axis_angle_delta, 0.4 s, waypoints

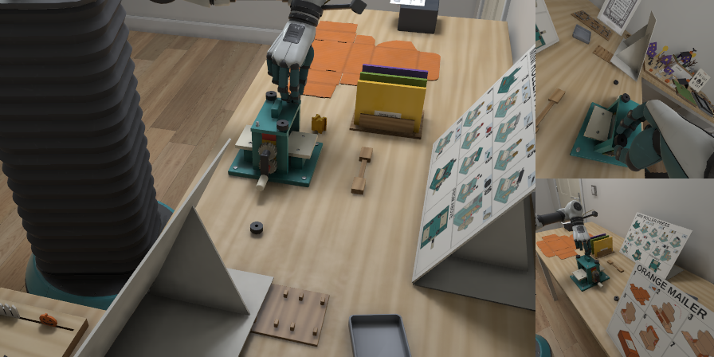R 571 -311 138, 0 0 -100, -49 -87 0, 18, tips 15 29 124, 24 61 126, 7 63 126, -10 40 66, -21 39 60. Base. Camera 521 -1348 720, -1 79 -61, 100 0 -1

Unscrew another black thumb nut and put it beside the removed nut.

position: -0.2 0.2 -0.2; rotation: 0.00 0.00 1.00 21.7; gripper: 0.0; thumb: 0.2 2.1 -0.6; index: -0.1 -0.7 -0.3; middle: -0.1 -1.1 -0.5; ring: 0.0 0.0 -0.4; little: 0.1 0.1 -0.4
base: 0.0 0.0 0.0
